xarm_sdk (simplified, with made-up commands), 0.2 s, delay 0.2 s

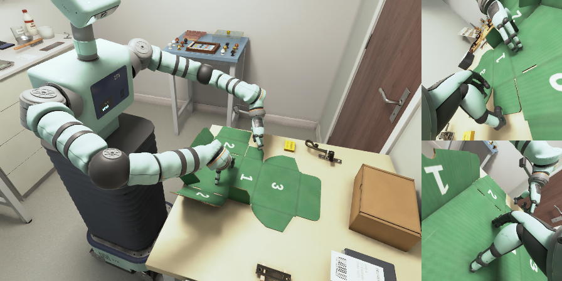R 535 -16 14, 0 1 -100, 18 98 1, 81, tips 13 -11 103, 18 89 104, 4 89 105. L 620 156 31, 12 -6 -99, -44 89 -11, 29, tips 13 -10 91, 13 -68 91, 5 -37 63. Base. Camera 700 -616 677, -26 73 -63, 94 35 1
right.set_servo_cartesian([535.3, -16.2, 13.7, 179.6, -0.1, 169.7])
right.set_gripper_position(850)
right.move_thumb(12.7, -10.6, 103.2)
right.move_index(17.7, 89.3, 104.1)
right.move_middle(3.6, 89.5, 104.6)
left.set_servo_cartesian([619.6, 156.4, 31.2, -173.7, 4.6, -153.5])
left.set_gripper_position(308)
left.move_thumb(13.1, -10.4, 90.6)
left.move_index(13.1, -67.8, 91.3)
left.move_middle(5.5, -36.7, 62.7)
base.move(0.0, 0.0, 0.0)

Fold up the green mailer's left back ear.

right.set_servo_cartesian([534.3, -18.4, -3.0, 180.0, 0.0, 169.7])
right.move_thumb(12.9, -9.8, 103.5)
right.move_index(17.6, 89.3, 104.1)
right.move_middle(3.4, 89.7, 105.7)
left.set_servo_cartesian([624.4, 168.6, 23.5, -173.5, 4.8, -152.2])
left.set_gripper_position(307)
left.move_thumb(13.1, -10.6, 90.7)
left.move_index(13.4, -68.0, 90.9)
left.move_middle(5.5, -35.9, 62.7)
